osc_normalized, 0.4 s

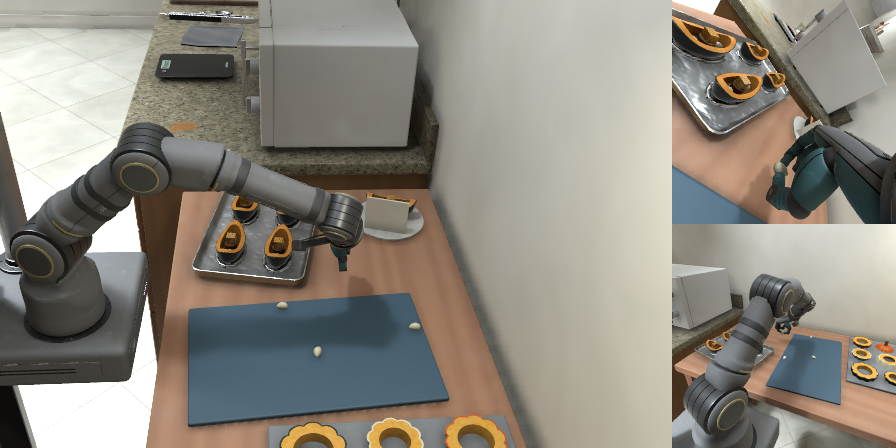R 562 52 928, 14 2 -99, 13 99 4, 3, tips 14 26 90, 15 48 92, 6 37 59. Base. Camera 412 -975 1746, 10 81 -58, 99 -9 5

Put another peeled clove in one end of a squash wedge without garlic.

[-0.235, 0.362, -0.002, 0.029, -0.056, 0.427, 0.99, 0.000, 0.000, 0.000, 0.000, 0.000, 0.000, 0.000, 0.000, 0.000, 0.000, 0.000, 0.000]
